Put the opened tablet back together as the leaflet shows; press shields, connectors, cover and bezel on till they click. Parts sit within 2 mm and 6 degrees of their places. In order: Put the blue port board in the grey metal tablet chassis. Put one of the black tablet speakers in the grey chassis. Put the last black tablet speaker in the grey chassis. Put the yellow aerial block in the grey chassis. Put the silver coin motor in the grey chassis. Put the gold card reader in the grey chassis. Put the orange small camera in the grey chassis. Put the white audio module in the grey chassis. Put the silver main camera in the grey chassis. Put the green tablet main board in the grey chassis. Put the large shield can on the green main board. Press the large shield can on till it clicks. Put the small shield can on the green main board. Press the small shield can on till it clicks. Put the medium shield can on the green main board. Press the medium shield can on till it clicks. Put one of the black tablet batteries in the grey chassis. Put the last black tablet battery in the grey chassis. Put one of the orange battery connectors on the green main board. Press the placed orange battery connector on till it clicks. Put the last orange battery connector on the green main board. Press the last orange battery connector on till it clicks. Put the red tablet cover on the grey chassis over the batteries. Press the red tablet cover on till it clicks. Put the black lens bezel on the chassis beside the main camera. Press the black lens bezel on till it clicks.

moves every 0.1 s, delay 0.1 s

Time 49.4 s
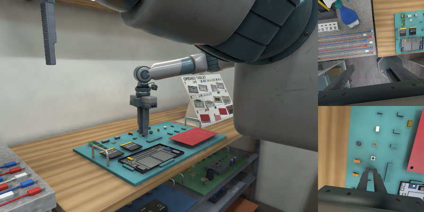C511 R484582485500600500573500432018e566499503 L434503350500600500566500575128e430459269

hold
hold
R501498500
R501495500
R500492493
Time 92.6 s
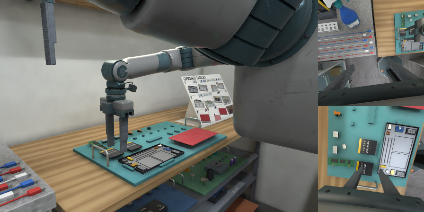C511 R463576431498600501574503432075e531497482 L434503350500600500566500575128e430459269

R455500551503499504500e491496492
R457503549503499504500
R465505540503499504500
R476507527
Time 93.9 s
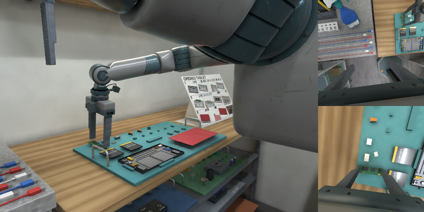C511 R443580453492599506574510434085e527498478 L434503350500600500566500575128e430459269

hold
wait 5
R501504500
R501508500501500500500
R501509500
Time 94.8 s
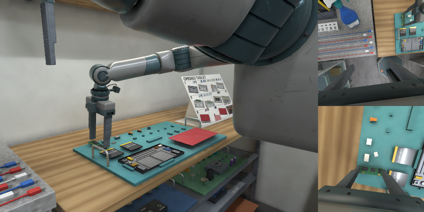C511 R443581453492599506574510434085e527498478 L434503350500600500566500575128e430459269

R501506500
hold
hold
hold
hold
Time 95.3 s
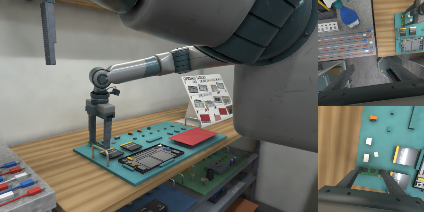C511 R442583453492599507574511434085e527499478 L434503350500600500566500575128e430459269

hold
hold
R501499500500500500491
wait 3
R501497500
R501492500
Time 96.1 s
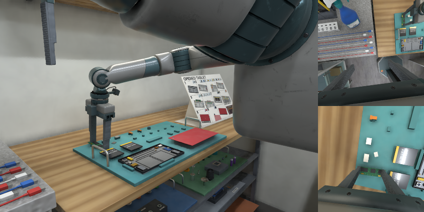C511 R442583453492599507574510434079e527499477 L434503350500600500566500575128e430459269

R501487500
R501485500
R506485498500495500500
R515486495500487499500
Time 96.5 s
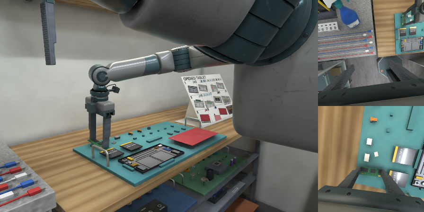C511 R442580453492599507574510434079e527498478 L434503350500600500566500575128e430459269

R527488490501474497500
R541491485501462496500e516489517
R550494481501453495500
R555496480500448495500
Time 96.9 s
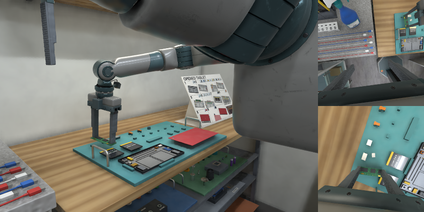C511 R452576450493600506592509461079e533493484 L434503350500600500566500575128e430459269

R556498479500446494500
R556499479500446495500
R556501479499446495500e520496515
R556504479499446495500e519495514
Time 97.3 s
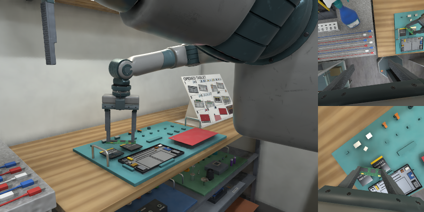C511 R468575443496600503599504515079e539492489 L434503350500600500566500575128e430459269

R550506481498452496500
R538507486498464497500
R524509491498477498500
R513513495
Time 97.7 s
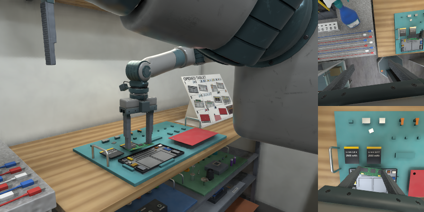C511 R485577437499600500572501569079e546492494 L434503350500600500566500575128e430459269

R506513498
R502510500
R501506500
hold
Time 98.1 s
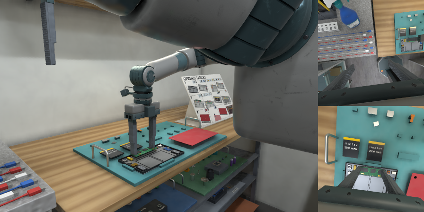C511 R487582436500600499568501573079e546494494 L434503350500600500566500575128e430459269

hold
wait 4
R501500500501500500500
R502501500
hold
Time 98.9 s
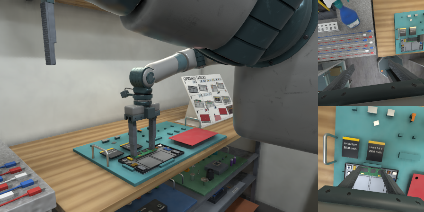C511 R487582436500600500568500573079e546494494 L434503350500600500566500575128e430459269

hold
hold
R501499500500500500503
hold
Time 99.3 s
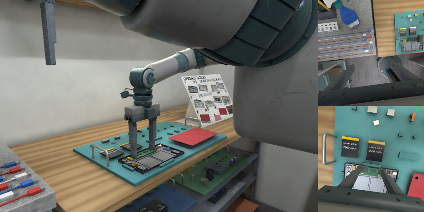C511 R487583436500600500568500573079e546495494 L434503350500600500566500575128e430459269

hold
hold
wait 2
R501495500
R500490501
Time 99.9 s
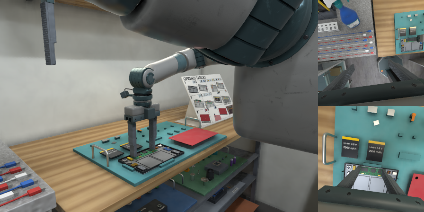C511 R487583436500600500568500573082e546495494 L434503350500600500566500575128e430459269

R491486507
R480487516500500500460
R463489528500500500460
R450492538500500500460
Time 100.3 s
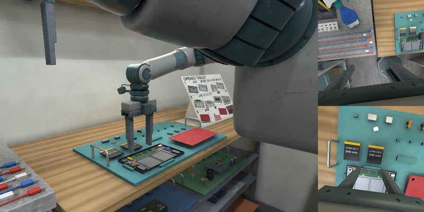C511 R483579439500600500568500573062e545492494 L434503350500600500566500575128e430459269

R441495544500501501490e480499486
R438498546e474502481
R438501546e471504477
R440505545e467510472
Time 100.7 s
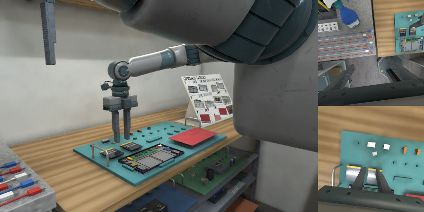C511 R460578455501600500569500573036e537492488 L434503350500600500566500575128e430459269

R452507536e469511473
R467509525
R483508514
R494507506
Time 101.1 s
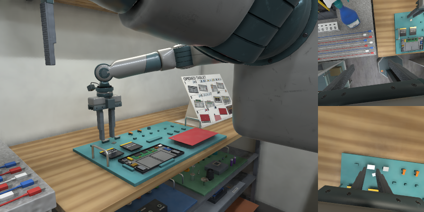C511 R446580465501600499569500573036e529495480 L434503350500600500566500575128e430459269

R499506502
R501505500
hold
hold
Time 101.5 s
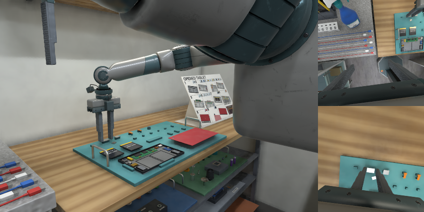C511 R446582466500600500569500573036e529496480 L434503350500600500566500575128e430459269

hold
hold
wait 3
R502499500500500500492
hold
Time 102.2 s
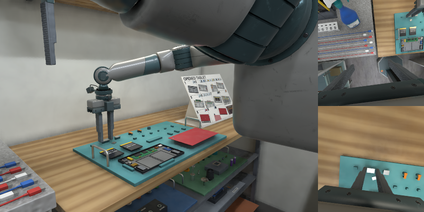C511 R446583466500600500569500573034e529497480 L434503350500600500566500575128e430459269

hold
hold
R501498500
R501495500
R506491495
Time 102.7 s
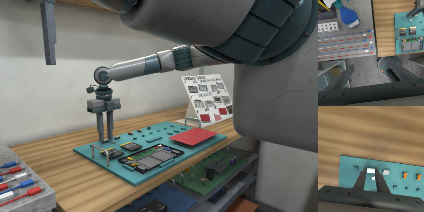C511 R446582466500600500569500573030e529497480 L434503350500600500566500575128e430459269

R514487487
R528486475
R541487463e521489519
R552490453e521488519
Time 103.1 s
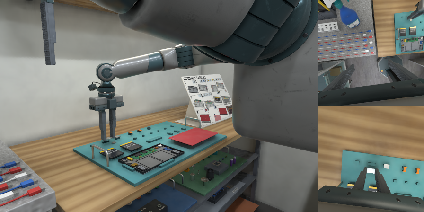C511 R451579461499600501569500573030e531494483 L434503350500600500566500575128e430459269

R558494448
R560499446499499499500
R560503446
R553506452
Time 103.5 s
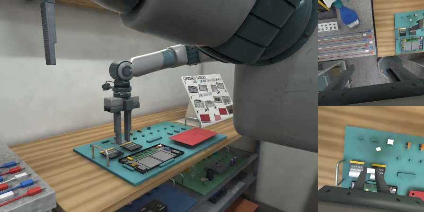C511 R472577441499600501568500573030e540491490 L434503350500600500566500575128e430459269

R540508463
R525509477e499504499
R513510489e498505498
R506509496
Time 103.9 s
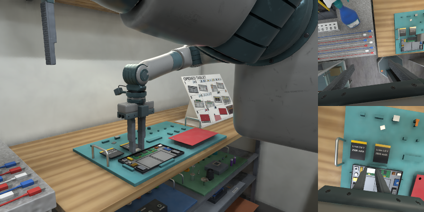C511 R482580432499600500568500573030e541493491 L434503350500600500566500575128e430459269

R503507499
R502504500
R501502500
hold
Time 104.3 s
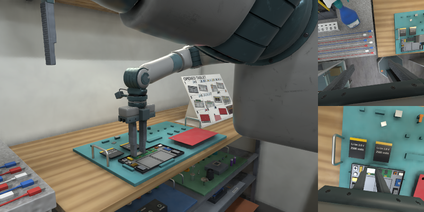C511 R483583431500600500568500573030e541494490 L434503350500600500566500575128e430459269

hold
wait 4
R501499500500500500503
hold
R501498500
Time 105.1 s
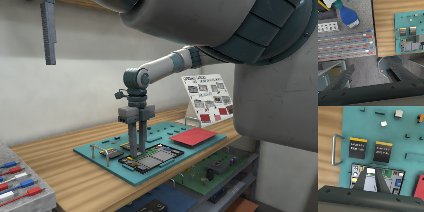C511 R483583431500600500568500573033e541495490 L434503350500600500566500575128e430459269

R502495500
R502494500
hold
hold
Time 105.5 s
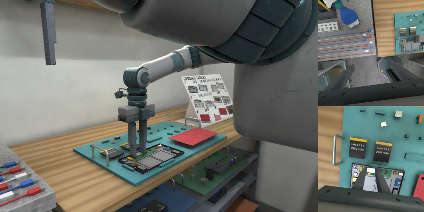C511 R483582431500600500568500573033e541494490 L434503350500600500566500575128e430459269

hold
R501499500500500500467
hold
hold
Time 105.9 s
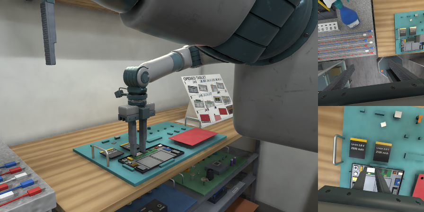C511 R483581431500600500568500573000e541494490 L434503350500600500566500575128e430459269

hold
R501501500
R501504500
R501507500
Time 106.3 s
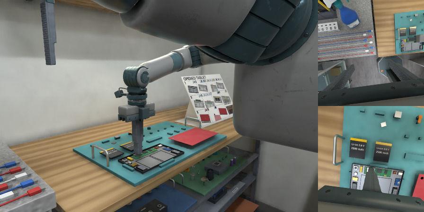C511 R483582431500600500568500573000e541494490 L434503350500600500566500575128e430459269

R502509500
R502509500
R502510500
hold
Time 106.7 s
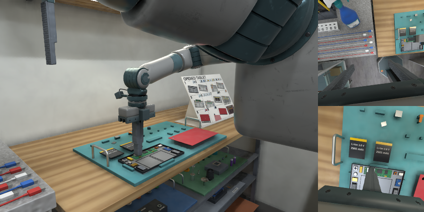C511 R483583431500600500568500573000e541495490 L434503350500600500566500575128e430459269

hold
R501499500
R500491502500501500500
R494487508500508500500
R487484517500518501520
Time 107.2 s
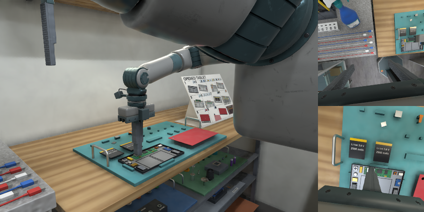C511 R482581432500600500570500572000e541494490 L434504350500600500566500575128e430459269

R476487530500531500500
R467491541500542500500
R460495548500549500500e496501497
R457499550500552500500e492501494
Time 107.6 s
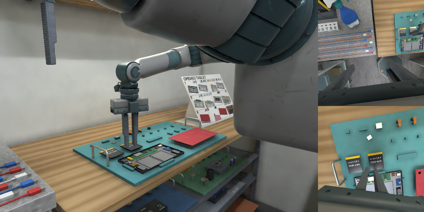C511 R472578444501600500593499535020e541493491 L434503350500600500566500575128e430459269

R457502550500552501500
R459504548501550501500
R468508538501540501500
R479511526501527501500
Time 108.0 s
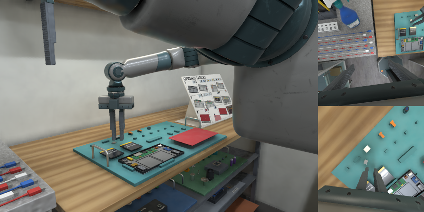C511 R459579459501600499599499483020e538494488 L434503350500600500566500575128e430459269

R490513513501514501500
R496512505
R500510501
R501507501
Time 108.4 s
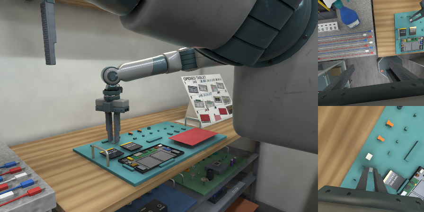C511 R455583463500600500594499466020e535497486 L434503350500600500566500575128e430459269

hold
hold
hold
hold
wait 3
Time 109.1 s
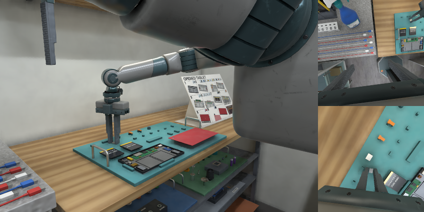C511 R455585464500600500594500466020e535499486 L434503350500600500566500575128e430459269

R502499500500500500492
hold
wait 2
R501496500
R501491500
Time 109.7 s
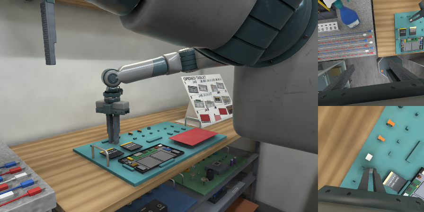C511 R455585464500600500594500466014e535499486 L434503350500600500566500575128e430459269

R505485497500496500500
R513481493500490500500e506488506
R526482486500478500500e516487513
R542486477500465500500e523488518
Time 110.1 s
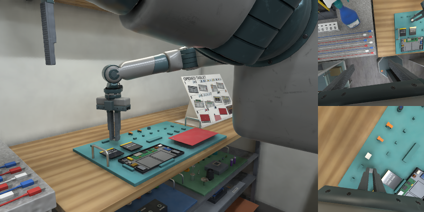C511 R457580462500600500596500473014e536496487 L434503350500600500566500575128e430459269

R554492471500455500500e528490521
R560495467499449500500
R562499466499447500500
R562502466499447499500
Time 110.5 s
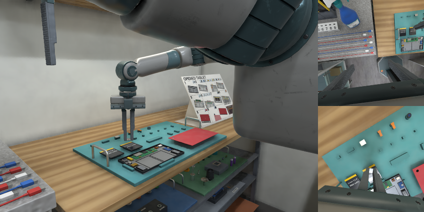C511 R477577451499600500595501532014e548492495 L434503350500600500566500575128e430460269

R555505470500453499500
R542507477500464499500
R527509486499478499500
R514510493499489499500
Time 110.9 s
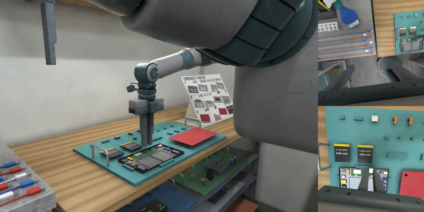C511 R491579443499600501572500569014e553492498 L434503350500600500566500575128e430460269

R506510497
R502507499
R501504499
Re498498499
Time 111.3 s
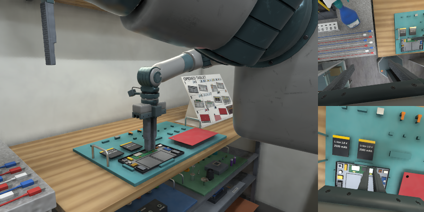C511 R493582442500600500568500573014e554494498 L434503350500600500566500575128e430460269

R502500500
hold
hold
hold
hold
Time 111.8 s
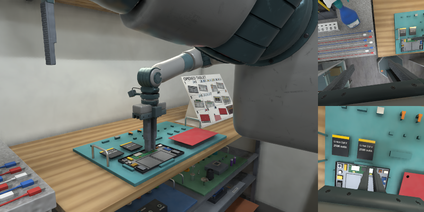C511 R493583442500600500568500573014e554494498 L434503350500600500566500575128e430459269

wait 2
R501499500500500500503
hold
R501498500
R501496500
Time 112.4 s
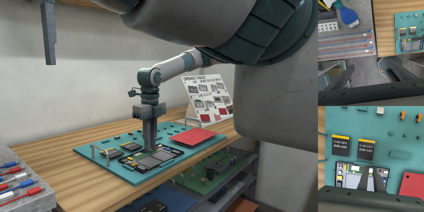C511 R493583442500600500568500573017e554494498 L434503350500600500566500575128e430459269

R501495500
hold
hold
hold
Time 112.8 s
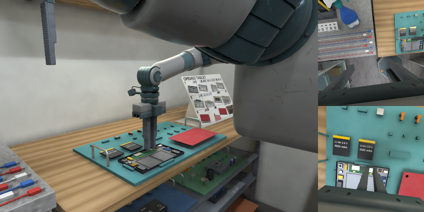C511 R493581442500600500568500573017e554493498 L434503350500600500566500575128e430459269

R501499500500500500483
hold
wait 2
R502501500
R502504500
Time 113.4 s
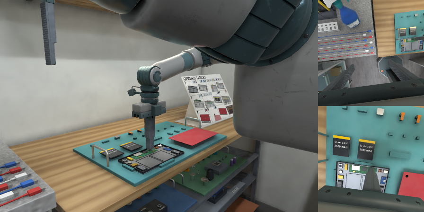C511 R493581442500600500568500573000e554493498 L434503350500600500566500575128e430459269

R502507500
R501509500
R501510500
hold
